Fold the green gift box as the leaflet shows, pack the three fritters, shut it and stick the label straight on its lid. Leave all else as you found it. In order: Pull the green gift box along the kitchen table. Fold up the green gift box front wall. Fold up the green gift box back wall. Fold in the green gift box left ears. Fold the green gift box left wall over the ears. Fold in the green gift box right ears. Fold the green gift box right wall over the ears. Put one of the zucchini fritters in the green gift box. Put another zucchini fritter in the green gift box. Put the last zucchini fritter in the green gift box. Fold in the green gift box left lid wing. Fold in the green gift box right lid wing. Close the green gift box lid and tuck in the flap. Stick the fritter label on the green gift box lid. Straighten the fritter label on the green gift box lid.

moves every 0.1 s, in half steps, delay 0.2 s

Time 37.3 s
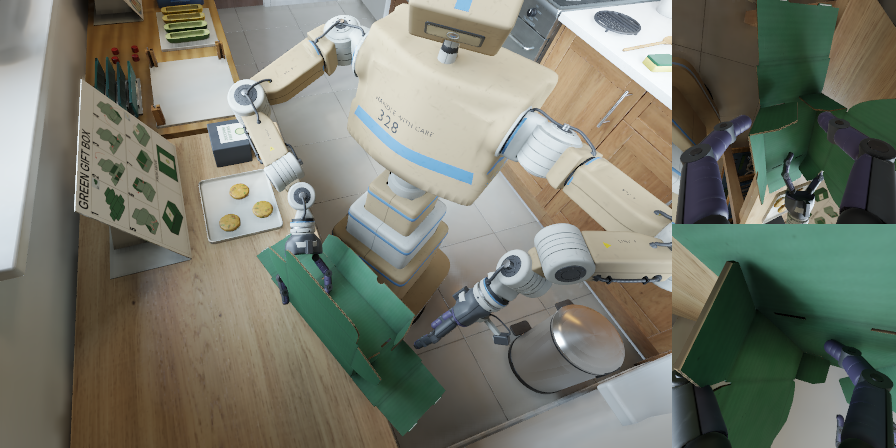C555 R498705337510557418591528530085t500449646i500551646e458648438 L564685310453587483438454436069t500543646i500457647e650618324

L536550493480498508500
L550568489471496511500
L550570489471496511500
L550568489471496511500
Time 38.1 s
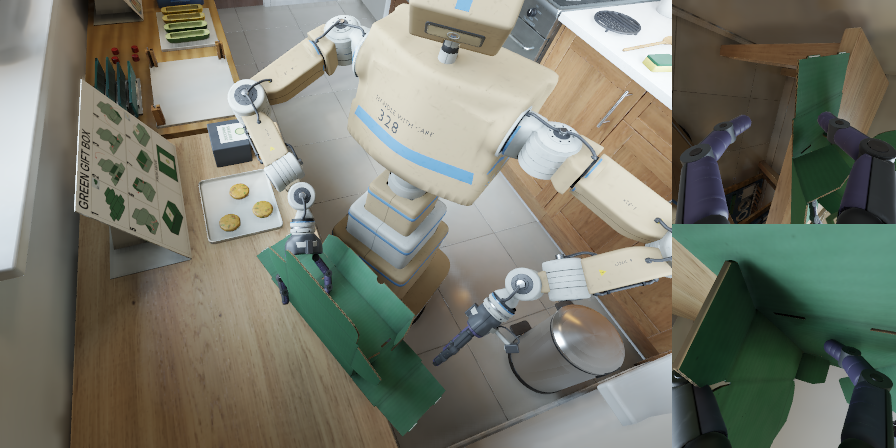C555 R498705337510557418591528530085t500449646i500550647e458648438 L579708306445572457447430452070t500544646i500457647e668631334

L513570492
L496552486
L477524480
L470506475
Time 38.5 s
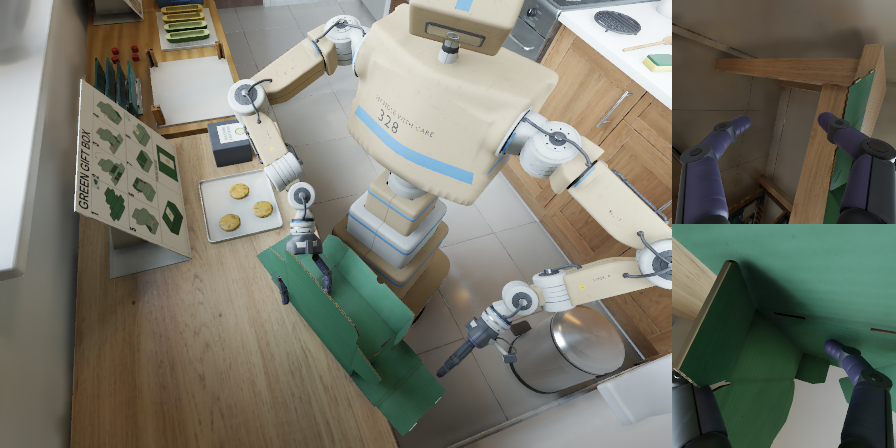C555 R498705337510557418591528530085t500449646i500550647e458648438 L583723303443566451450425457069t500543646i500457647e666637333

Rt500502501 L469502473
L477478480
L487444489
L492426499502500501500
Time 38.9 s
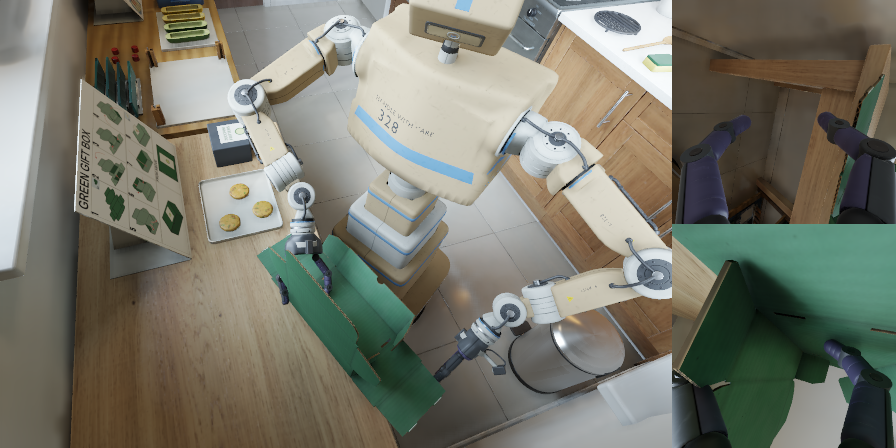C555 R498705337510556418591528530085t500449646i500550647e458648438 L577725297443566451450425457069t500543646i500457647e660640330

L489422507504502501500
Rt500503500 L482424515506504500500
Ri500510499 L478424522510504501500
L477430530514506503500t500502501
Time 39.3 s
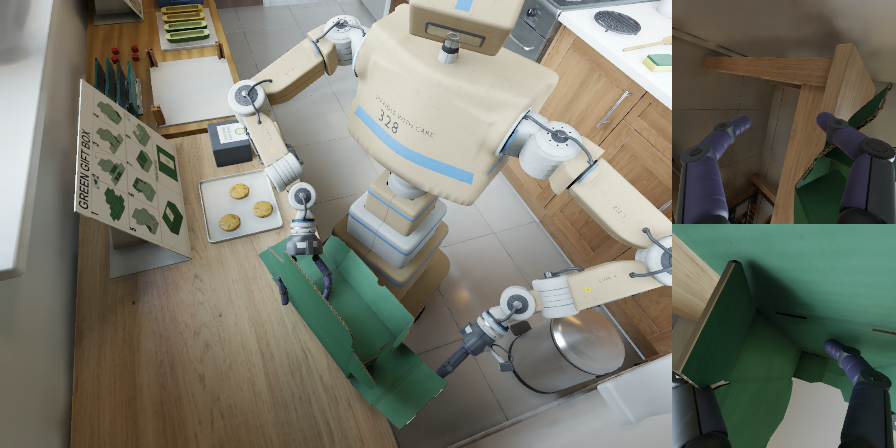C555 R498705337509556418591528529086t500448646i500550647e458649438 L575711297442566453450425456068t500542646i500457647e664635332

L475438538516508501500t500503501
L471452547516508501500
L469462555518508502500t500502500
L466474558519510506500
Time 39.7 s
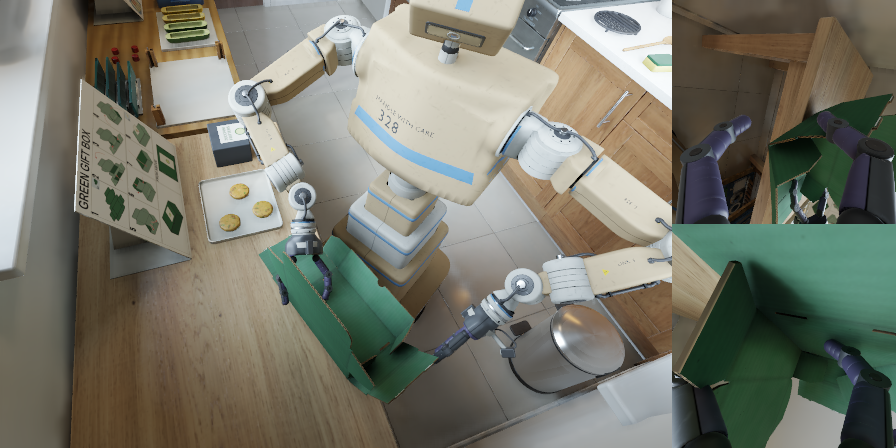C555 R498705336509556418591528529085t500449646i500551647e458649438 L570697304439570462450429451070t500544647i500457647e666630333

L462488557518510515500
L461498554516510520500
Ri500510498 L459502545512508521500t500499499
L460496525504514514500t500498499
